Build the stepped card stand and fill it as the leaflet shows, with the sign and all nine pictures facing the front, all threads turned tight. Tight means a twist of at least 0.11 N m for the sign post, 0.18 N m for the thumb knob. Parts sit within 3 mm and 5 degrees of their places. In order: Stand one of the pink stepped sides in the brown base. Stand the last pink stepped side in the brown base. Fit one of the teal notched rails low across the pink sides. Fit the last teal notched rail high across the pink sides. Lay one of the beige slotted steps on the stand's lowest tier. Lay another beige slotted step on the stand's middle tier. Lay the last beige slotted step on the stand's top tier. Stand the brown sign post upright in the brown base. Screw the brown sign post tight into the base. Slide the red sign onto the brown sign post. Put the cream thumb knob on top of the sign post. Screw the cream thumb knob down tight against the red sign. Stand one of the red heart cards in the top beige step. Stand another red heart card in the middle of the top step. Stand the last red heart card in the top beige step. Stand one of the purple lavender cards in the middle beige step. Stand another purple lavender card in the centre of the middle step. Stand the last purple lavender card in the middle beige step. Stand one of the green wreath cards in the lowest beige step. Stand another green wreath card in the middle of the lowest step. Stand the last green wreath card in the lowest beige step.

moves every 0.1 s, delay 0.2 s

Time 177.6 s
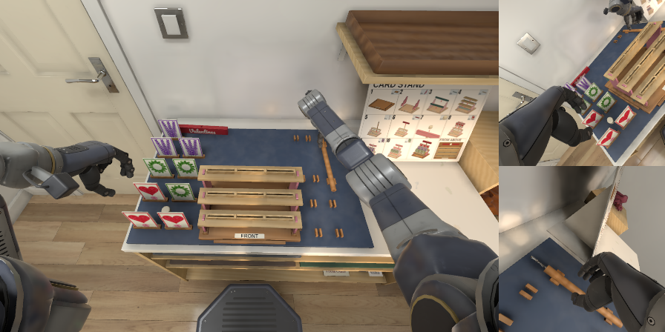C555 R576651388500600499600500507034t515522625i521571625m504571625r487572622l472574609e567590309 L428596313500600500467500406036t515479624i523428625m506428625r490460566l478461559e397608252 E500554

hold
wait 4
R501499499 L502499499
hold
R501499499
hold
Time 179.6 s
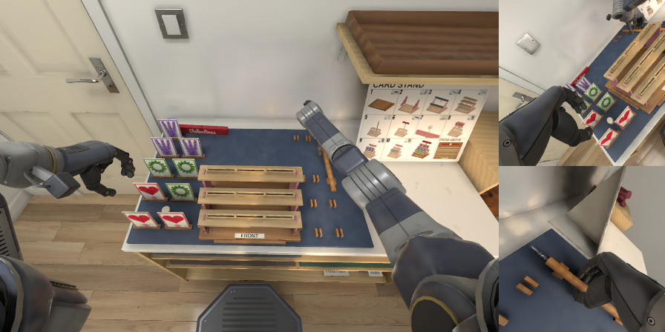C555 R576659386500600500600500507021t514528625i521566625m504564625r487564622l473567609e566593308 L429596313501600500467500406036t515479624i523428625m506428625r490460566l478461559e397607252 E500554

Rt501507499i500501500m499500500r500494500l500495500
Rt500507499m500501499r500500499l500495500
Ri500498499m500498499r500498499 L501500499
Rt502514495i500492498m500495498r501497499
Rt503523491i500487497m500492498r501497499
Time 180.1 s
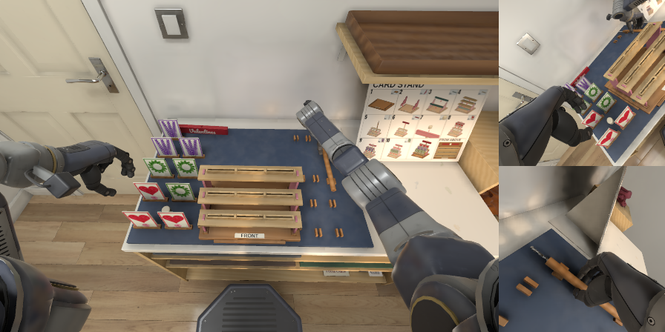C555 R576659386500600500600500507016t514532625i521565625m504563625r487560622l472559609e566593308 L429596314501600500467500406036t515479624i523428625m506428625r490460566l478461559e397607252 E500554

Rt503525489i500487496m501492497r501496498
R501498498t503524490
R501494498i499488496
R501487499m500492497
R501481498
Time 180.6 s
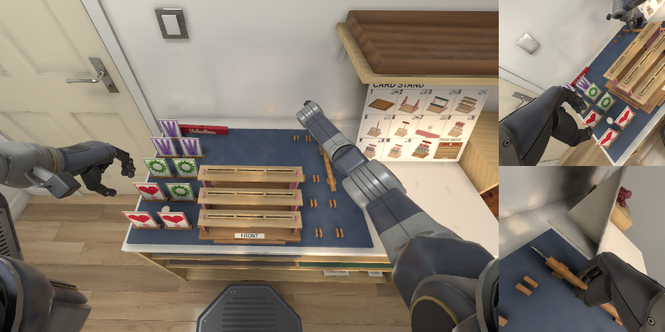C555 R576658386500600500600500507012t515534624i522562625m504561625r488559621l472558609e566593308 L429596313500600500467500406036t515479624i523428625m506428625r490460566l478461559e397608252 E500554

R501483498
R500489499
hold
R500498499
Rt501523491i500486495r500498500
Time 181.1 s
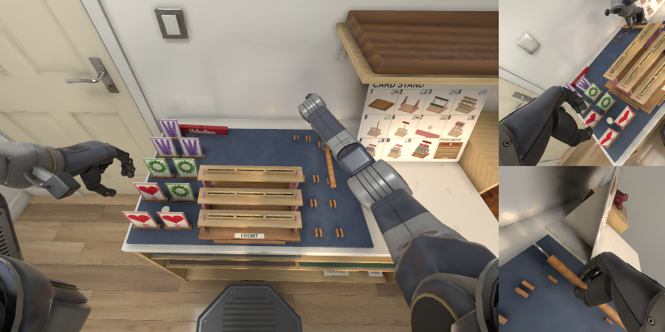C555 R576652386500600500600500507012t516535624i521563625m504561625r488558621l472558609e569593307 L429596313500600500467500406036t515479624i523428625m506428625r490460566l478461559e397608252 E500554

hold
hold
hold
R501499499t500523491r500496499
hold
hold
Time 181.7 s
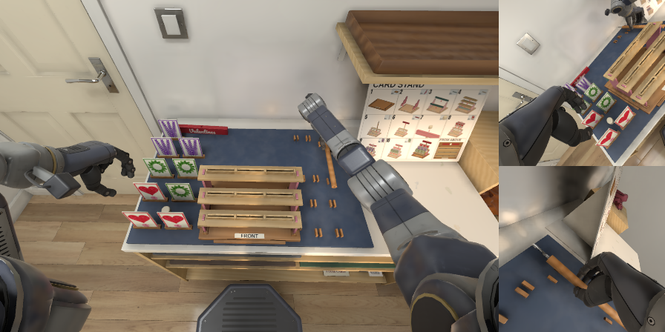C555 R576652385500600500600500507012t516534624i522562625m504561625r488558622l472558609e569593307 L429596313500600500467500406036t515479624i523428625m506428625r490460566l478461559e397608252 E500554

hold
R499494497501498500500 L504501501t500505500i500495500m500495500
R497488496502496500500 L509504505499501498500e497497500
R496481493505494500500 L516508511498503495500e494494499
R494474491507491501500 L523512516498504493500e494494501
R493470490509488502500e524512480 L530516520497505492500e501500510
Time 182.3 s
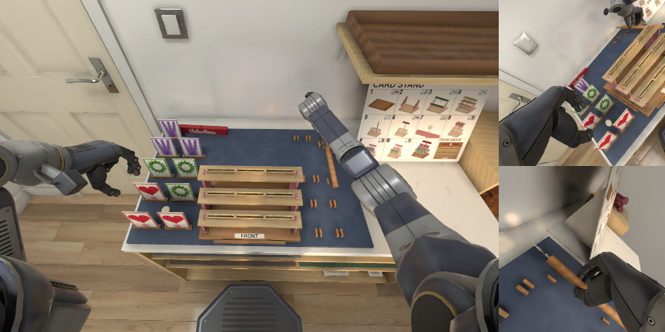C555 R575648385500600502599500511012t516534624i522562625m504560625r487558622l472558609e571594306 L432597315503600499466500406044t515483624i523423625m507424625r490460566l478461559e397607252 E500554

R493469489510486502500e524511479 L534518524497506491500e509505518
R492471488510485502500 L537518528496507490500e511506523
R492472488510485503500 L536517531496507489500e510503526
R492474487510486504500 L535514534496507489500e511501530
R491476485510486505500 L534512535495506490500e515501533
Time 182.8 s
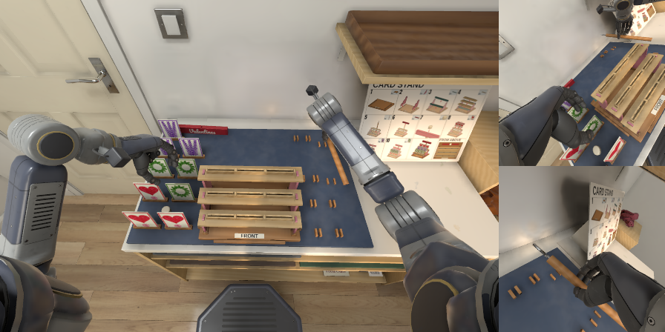C555 R571632380494598520594498535012t515534624i522562625m504560625r487558622l472558609e583602294 L449607329519598490456499410046t515484624i523423625m507423625r490460566l478461559e398607259 E500554

R491478484509485505500 L534512535495506490500
R492480484509485505500 L534513534495507490500
R492481484509486506500 L535515533495506490500
R491481483509486507500 L536517531495506491500
R491482483509485507500t499522491m500491496r501496498 L537519528495506491500
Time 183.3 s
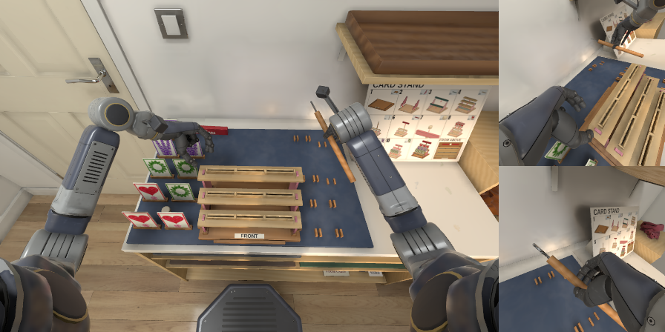C555 R565620373478592534581498559012t515534624i522562625m504560625r487558622l472558609e590609279 L469614347534591475444499417046t515484624i523423625m507423625r490460566l478461559e405606277 E500554

R491483483508485507500e502509475 L537522525495506490500
R489484484508486508500e502507478 L536526517494506491500
R487485485507486508500e499507480 L533529508494506492500
R484486487507485508500 L526527498496504494500
R482487489507485509500 L518523491498502496500
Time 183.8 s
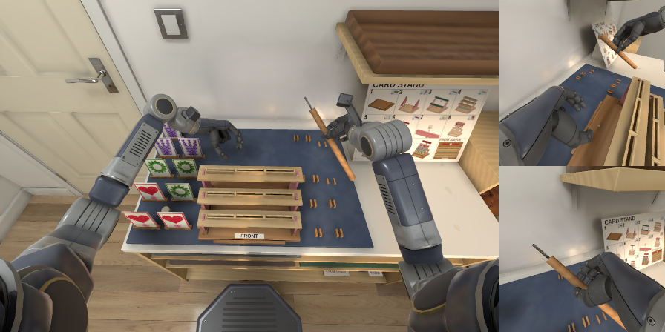C555 R559610364456581539562496579012t515534624i522562625m503560625r488558621l472558609e591615265 L489626360544580460434499425046t515484624i523423625m507423625r490460566l478461559e417603291 E500554

R481488491506485510500m501492496r500498499 L511516490
R480490493505486510500 L506510493
R478493495505486510500 L503505496
R477494497504485510500
R477495498504485510500
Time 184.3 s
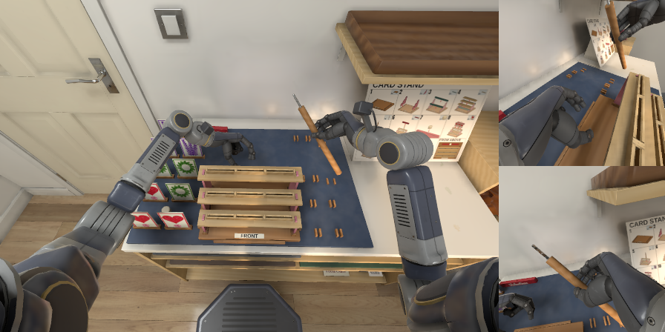C555 R547604359433567531538495592012t515534624i522562625m504560625r488558621l472558609e588618258 L497636357547576456432500427046t515484624i523423625m507423625r490460566l478461559e423607291 E500554

R476497500503486510500
R476498501503486511500e503497507
R476499502502486511500
R477501502501486511500
R476501501501485511500
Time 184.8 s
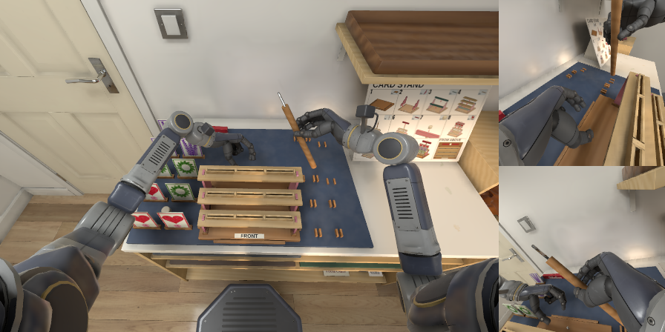C555 R534601359415550514512494599012t515534624i522562625m504560625r487558621l472558609e588618259 L497637357547576456432500427046t515484624i523423625m507423625r490460566l478461559e423608291 E500554

R476501500501486511500
R477502499500486511500
R478503499500486511500
R478504498499486511500
R478506497498485511500
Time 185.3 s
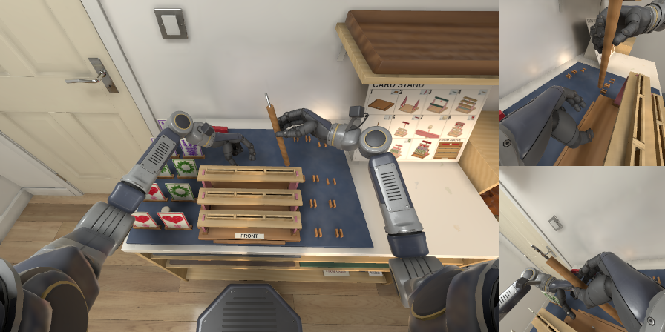C555 R520602359406531488486493599012t515534624i522562625m504560625r487558621l472558609e587617266 L497636357547576456432500427046t515484624i523423625m507423625r490460566l478461559e423608291 E500554

R479507495498485510500
R481508494497486510500
R483508493496487510500
R485509492497489508500
R487509491498492506500
